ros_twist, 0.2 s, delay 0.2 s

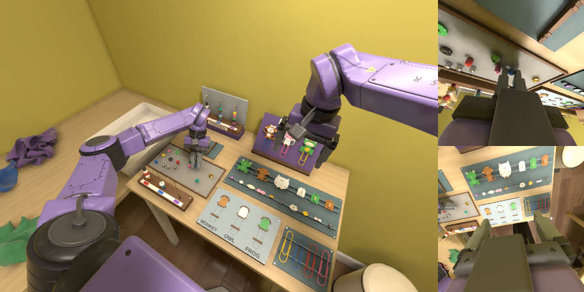R 488 39 286, 0 0 -100, 0 -100 0, 94. L 475 375 18, -39 -15 -91, 35 -94 0, 15. Base. Camera 118 42 652, 57 36 -74, 53 -85 0

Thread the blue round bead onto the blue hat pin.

right_twist: {linear: {x: 0.000, y: 0.000, z: 0.000}, angular: {x: 0.00, y: 0.00, z: 0.00}}
right_gripper: {position: 0.094}
left_twist: {linear: {x: -0.050, y: 0.021, z: 0.200}, angular: {x: -0.02, y: 0.01, z: -0.46}}
left_gripper: {position: 0.011}
cmd_vel: {linear: {x: 0.000, y: 0.000}, angular: {z: 0.00}}
